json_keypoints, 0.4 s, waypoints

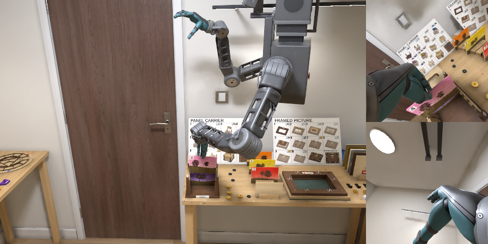R 503 92 879, 53 77 -34, 48 6 88, 96, tips 15 -12 123, 21 106 124, 4 106 125, -13 107 122. L 395 127 207, 6 -2 -100, -19 98 -3, 1, tips 15 -39 124, 21 -55 126, 4 -55 125, -13 -53 122. Base. Camera -78 1636 992, 34 -87 -35, -94 -35 -3
{"right": {"points": [438.7, -1.4, 920.0, 474.8, 88.1, 828.0, 530.2, 95.0, 929.6], "thumb": [15.0, -12.1, 123.1], "index": [21.1, 105.7, 124.2], "middle": [4.0, 106.3, 125.3], "ring": [-12.5, 106.7, 121.6]}, "left": {"points": [387.7, 129.8, 326.3, 393.4, 137.6, 206.3, 397.3, 117.0, 206.9], "thumb": [15.0, -39.2, 124.5], "index": [20.8, -55.4, 126.0], "middle": [4.4, -55.1, 125.0], "ring": [-12.7, -52.7, 122.0]}, "base": [0.0, 0.0, 0.000]}

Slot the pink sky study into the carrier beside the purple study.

{"right": {"points": [438.7, -1.4, 920.0, 474.8, 88.0, 828.1, 530.3, 95.0, 929.7], "thumb": [14.9, -12.0, 123.1]}, "left": {"points": [385.6, 128.4, 317.9, 391.4, 135.9, 197.8, 395.2, 115.7, 198.5], "thumb": [15.8, -45.0, 123.2], "index": [20.6, -51.9, 124.9], "middle": [4.4, -54.5, 124.7], "ring": [-12.6, -51.7, 121.7]}}
